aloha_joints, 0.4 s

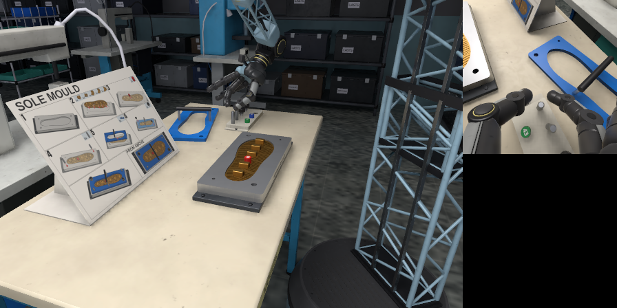R joints 17 107 -45 101 -45 -96 104, 452 -356 97, 64 30 -71, 45 -90 2, 23, tips 0 -24 175, 30 124 157, 0 22 178, -30 124 157. Torso joints 976. Camera 773 834 454, -23 -88 -42, -97 26 0
[0.290, 1.871, -0.793, 1.756, -0.781, -1.675, 1.812, 0.15, 0.000, -0.024, 0.175, 0.030, 0.124, 0.157, 0.000, 0.022, 0.178, -0.030, 0.124, 0.157, 0.976]

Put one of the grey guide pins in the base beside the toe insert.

[0.337, 1.897, -0.792, 1.694, -0.793, -1.695, 1.831, 0.15, 0.000, -0.025, 0.175, 0.030, 0.124, 0.157, 0.000, 0.023, 0.178, -0.030, 0.124, 0.157, 0.977]
